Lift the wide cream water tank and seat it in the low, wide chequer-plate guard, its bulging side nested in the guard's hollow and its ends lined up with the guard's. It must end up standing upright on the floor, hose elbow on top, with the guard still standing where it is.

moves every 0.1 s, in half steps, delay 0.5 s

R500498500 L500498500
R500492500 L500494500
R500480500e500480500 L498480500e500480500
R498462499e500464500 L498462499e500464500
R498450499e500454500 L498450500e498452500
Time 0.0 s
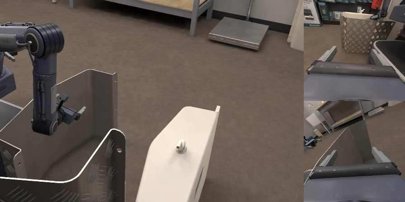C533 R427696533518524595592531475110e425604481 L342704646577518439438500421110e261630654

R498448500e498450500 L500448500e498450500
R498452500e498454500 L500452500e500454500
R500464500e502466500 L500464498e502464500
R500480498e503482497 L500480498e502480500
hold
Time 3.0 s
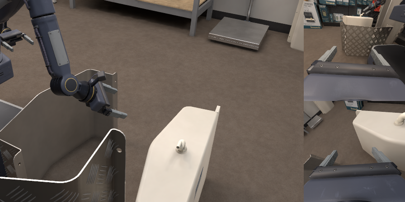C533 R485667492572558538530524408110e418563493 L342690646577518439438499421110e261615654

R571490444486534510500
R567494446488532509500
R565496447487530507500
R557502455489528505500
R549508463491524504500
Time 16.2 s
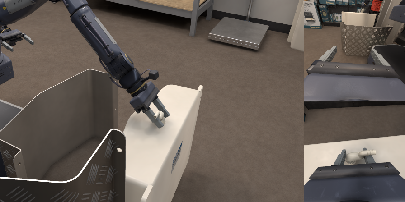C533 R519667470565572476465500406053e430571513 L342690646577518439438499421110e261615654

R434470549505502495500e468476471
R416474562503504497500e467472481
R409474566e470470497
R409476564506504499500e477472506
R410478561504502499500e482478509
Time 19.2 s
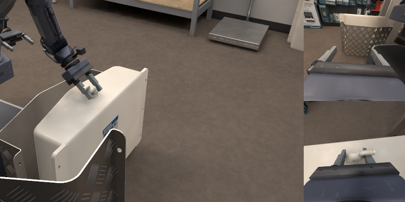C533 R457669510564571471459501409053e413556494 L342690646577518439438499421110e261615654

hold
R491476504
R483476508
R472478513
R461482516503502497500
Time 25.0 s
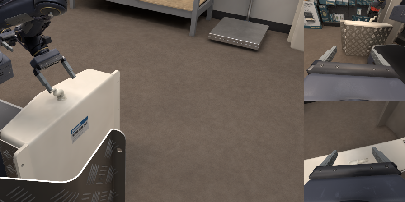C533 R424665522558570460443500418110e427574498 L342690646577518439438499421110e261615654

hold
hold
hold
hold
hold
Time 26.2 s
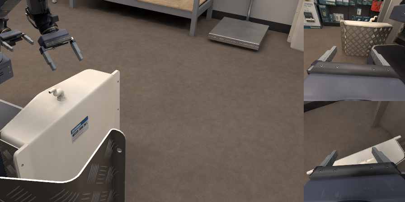C533 R429650529552570452432500426110e416556502 L342690647577518439438499421110e261615654

hold
hold
hold
hold
hold
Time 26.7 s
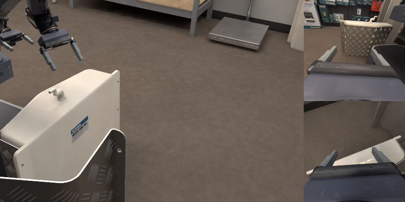C533 R429650529552570452432500426110e416556502 L342690647577518439438499421110e261615654

hold
hold
hold
hold
hold
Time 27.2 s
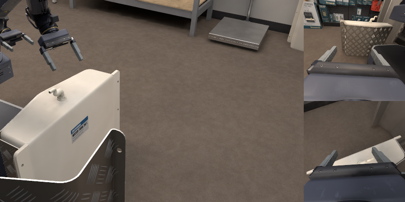C533 R429650529552570452432500426110e416556502 L342690647577518439438499421110e261615654

done
